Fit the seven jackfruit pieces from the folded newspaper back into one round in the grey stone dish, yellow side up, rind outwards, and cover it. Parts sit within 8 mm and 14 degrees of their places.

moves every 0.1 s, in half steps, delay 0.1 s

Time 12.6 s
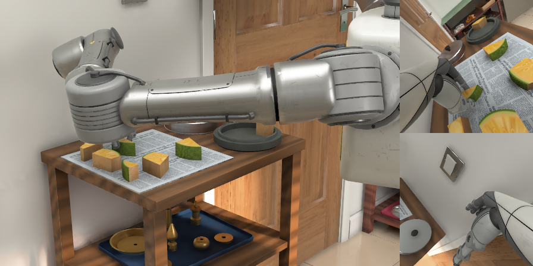C519 R506554689500600500409500542104t509490633i525612635m507613635r489613631e601547698 L454628611500600500435500424011t515470634i517433635m507453578r489457570e460577511

L501500496t501492498m500500497r500500497
L501492496
L501480496t501492499m500500497r500500497
L507458497
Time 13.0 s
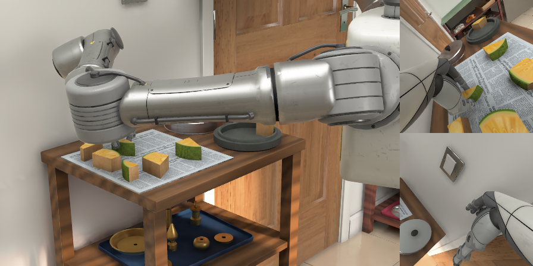C519 R506554689500600500409500542104t509490633i525612635m507613635r489613631e601547698 L454628611500600500435500424010t515469634i517434636m507453575r489457567e460577511

L514432500500498500500t501492498m500500497r500499497e498462502
R503496496 L536432503t501492498m500500497e498462502
L566456508500496500500e498474498
L589482511500494500500t501492498m500499498r500499499e499488494
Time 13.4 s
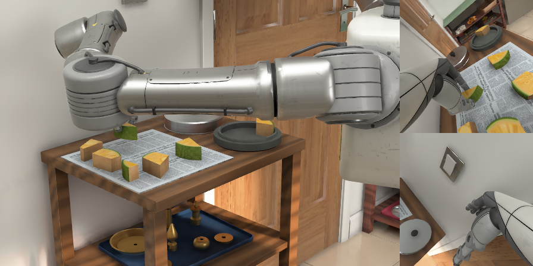C519 R506554688500600500409500542104t509490633i525612635m507613635r489613631e601546698 L459616612500600500436500423010t515470634i517434636m507452571r489456563e459569509

L601492513500494500500
L607496514500494498500
L607498514502494498500
L607498514502494498500
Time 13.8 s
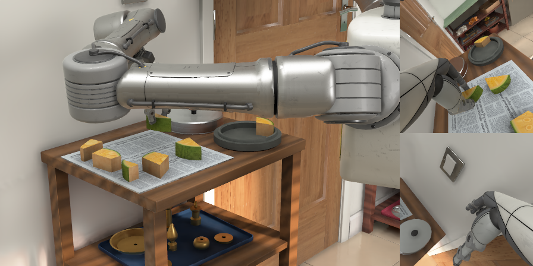C519 R506554689500600500409500542104t509490633i525612635m507613635r489613631e601546698 L480614615500600499439500420011t515470634i517434636m507451570r489455562e459568510

L607498514500494500500
L607498514500494500500e505488535
L609498514500494498500e506492541
L605498513502494498500
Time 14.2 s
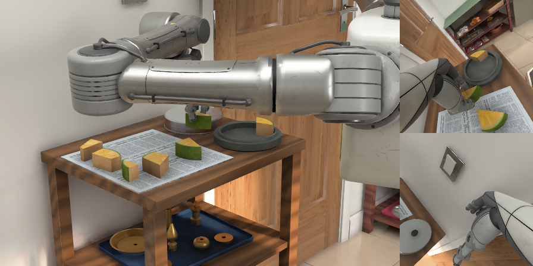C519 R506554689500600500409500542104t509490633i525612635m507613635r489613631e601546698 L500614618500600499443499418011t515470634i517434636m507451570r489455562e460566515

L597502512502494498500
L578504507
L550506503500498500500
L524504500500498500500
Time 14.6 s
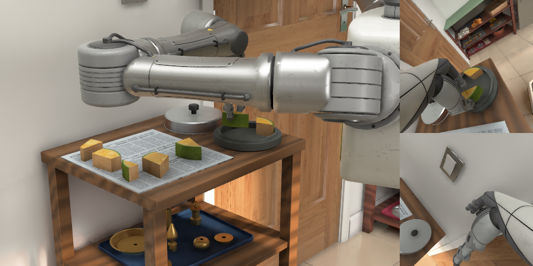C519 R506554689500600500409500542104t509490633i525612635m507613635r489613631e601547698 L520615622500600500446500416011t515470634i517434636m507451570r489455562e462567524

L508502499
hold
L500498498
hold
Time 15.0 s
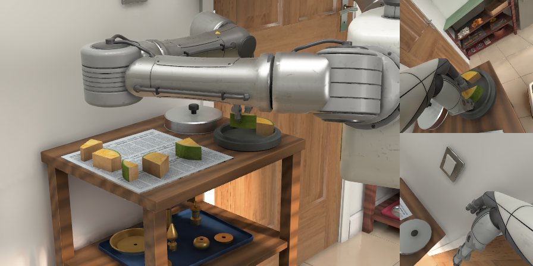C519 R506554688500600500409500541104t509490633i525612635m507613635r489613631e601547698 L523616622500600500447500415011t515470634i517434636m507451570r489455562e462567526

L500504498502498500500
L500516498502496498500
L501524496502496498500
L501528496
L500526498
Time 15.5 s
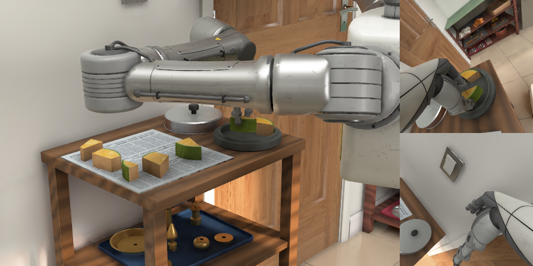C519 R506554689500600500409500542104t509490633i525612635m507613635r489613631e601547698 L523619622501600501448501414011t515470634i517434636m507451570r489455562e462571525

L500524498
L501518496
L499514494
L501508494
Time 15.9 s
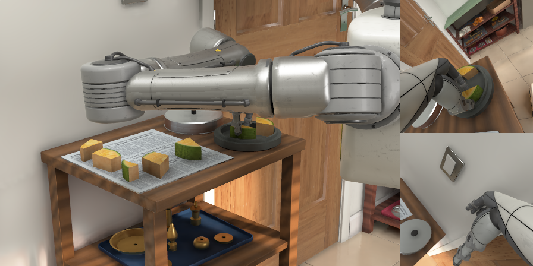C519 R506554689500600500409500542104t509490633i525612635m507613635r489613631e601547698 L523624622501600501449501414011t515470634i517434636m507451570r489455562e463575525

L501504496
hold
hold
hold
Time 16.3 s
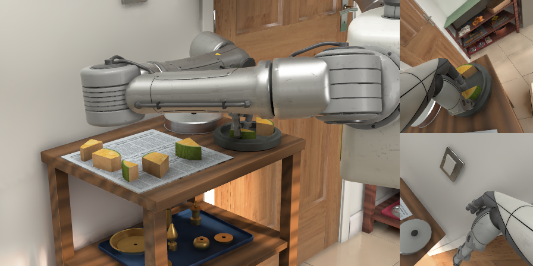C519 R506554689500600500409500542104t509490633i525612635m507613635r489613631e601547698 L523626622501600501449501414011t515470634i517434636m507451570r489455562e462576525

Lt500496499i500504499
L500500498t500499500i500501500
Lt500501500i500499500
hold
Lt500501500i500499500
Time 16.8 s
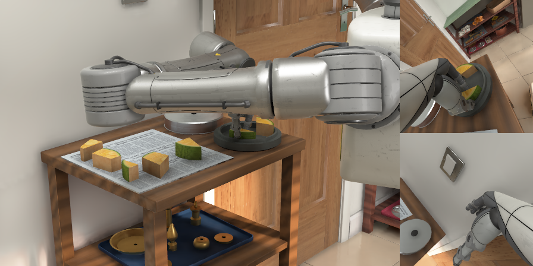C519 R506554689500600500409500542104t509490633i525612635m507613635r489613631e601547698 L522626622501600501449501414013t515471634i517432636m507451570r489455562e463576525

L501494496t500501500i500499500
L501480496t499505500i499495500m500500501
L497466495t499508499i500490499m500502504r500501504
L477458489500498500500t499509500i500488500m500501504r500501506
L453458479t498510500i500488500m500503505r500501506
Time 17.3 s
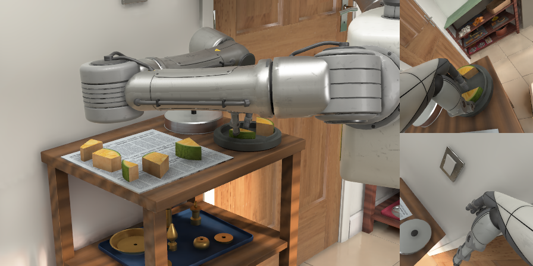C519 R506554689500600500409500542104t509490633i525612635m507613635r489613631e601547698 L522621621501600501449501414022t514477634i516425635m507453572r489455565e462572523

L426472467500496500500t499510500i500489500m499500506r500501505
L407488460t498511500i499489500m499500506
L397498457498496502500i500492500
L393498456498494502500i500495500
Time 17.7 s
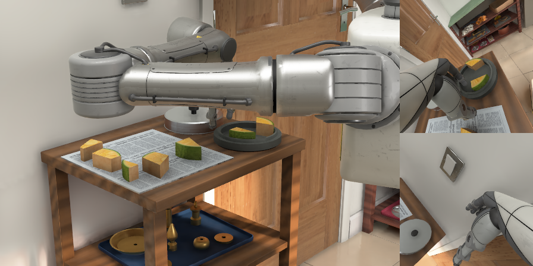C519 R506554688500600500409500541104t509490633i525612635m507613635r489613631e601547698 L505617614501600501451501413042t512490634i516410636m506453579r489457571e459568509

L397498457t500500499
L397498457500496500500t500499500e497490441
L395496456500494502500
L395496456500494502500
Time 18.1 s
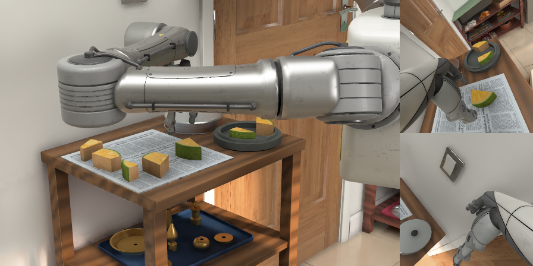C519 R506554689500600500409500542104t509490633i525612635m507613635r489613631e601546698 L486617607501600501453501412045t512491634i516407636m506453580r489457571e458567498

L397498457498494502500
L397500457
L401504459500496502500
L411512461500496502500
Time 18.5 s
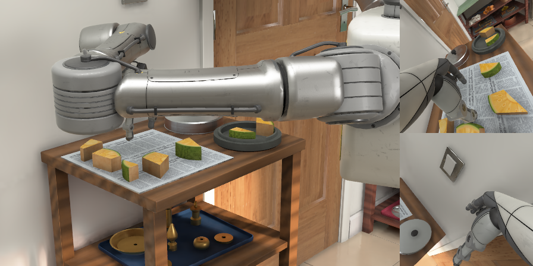C519 R506554689500600500409500542104t509490633i525612635m507613635r489613631e601546698 L461617597500600500457500410045t512491634i516407636m506453580r489457571e459567487

L438516471
L466516485500498500500
L487510494
hold
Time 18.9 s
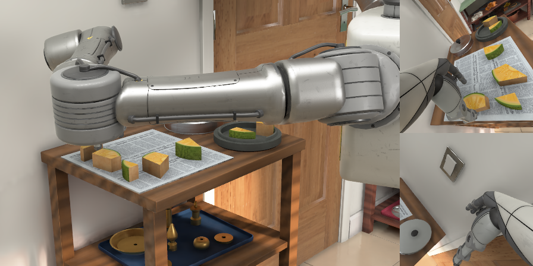C519 R506554688500600500409500542104t509490633i525612635m507613635r489613631e601546698 L449620592500600500459500409045t512491634i516407636m506453580r489457571e459569486

hold
hold
L501504496t500499500i500503500
L500512498t501496500i500506500
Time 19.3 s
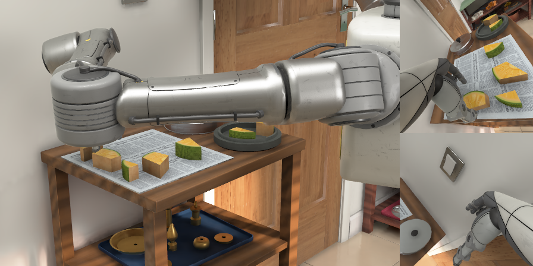C519 R506554689500600500409500542104t509490633i525612635m507613635r489613631e601546698 L449620592500600500459500409045t512491634i516407636m506453580r489457571e459569485

L500526498500498502500t501492500i500509500
L500536498t502491500i500510500e499512508
L503532496500500500500t501491500i500511500e499510508
L500518498t501492500i500511500e501512506
